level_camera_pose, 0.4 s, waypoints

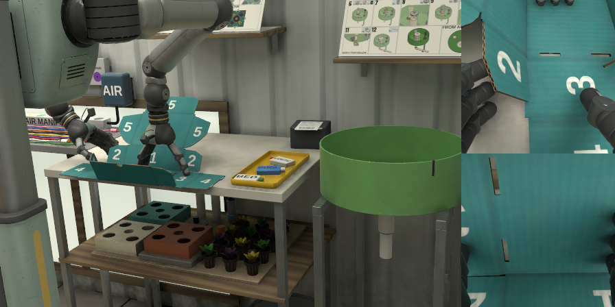R -234 534 1725, 0 100 0, -93 0 36, 126, tips 0 -76 145, 23 74 147, 0 74 146, -23 74 147. L -440 512 1850, 66 65 -37, -48 -1 -88, 80, tips 0 49 145, 23 -49 146, 0 -48 146, -23 -48 146. Base. Camera 1371, -2 28 96, 100 6 0
R441633681500600500407500536126t500500500i500500500m500500500r500500500 L390628713566565463452499412080t500500500i500500500m500500500r500500500 B500500500

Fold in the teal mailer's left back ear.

R441636680501600499407501536126i500498501m500501500r500499500 L387628700555572459441499419080i500501500 B501500500
